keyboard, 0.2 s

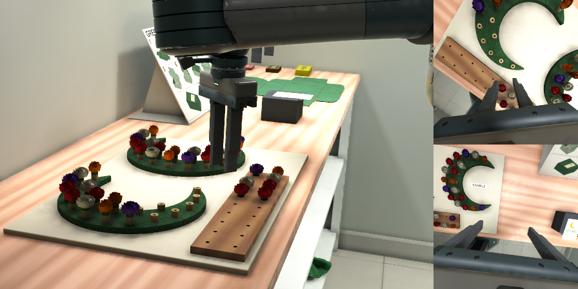R 124 214 1563, 0 100 0, 29 0 96, 128. L 28 364 1140, -1 100 0, -53 0 85, 40. Base. Camera 1317, 1 28 96, 100 -4 0

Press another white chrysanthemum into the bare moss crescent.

L> d24 f5 w22 e1
